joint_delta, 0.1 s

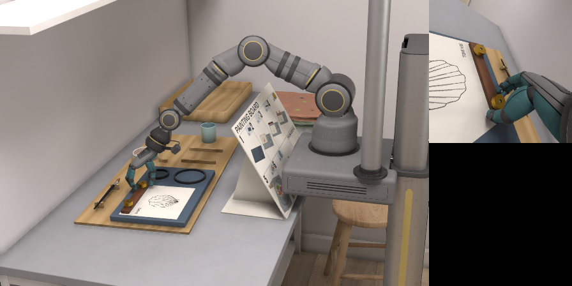R joints 0 56 20 81 -2 13 -28, 599 185 49, -1 -3 -100, 81 59 -2, 36, tips 12 16 104, 20 66 106, 6 62 105. Torso joints 584. Base. Camera -178 1725 885, 31 -87 -38, -95 -32 -4

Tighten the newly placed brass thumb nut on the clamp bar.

R626581668427442613290498t500499500i500495500m500500500 B500500500
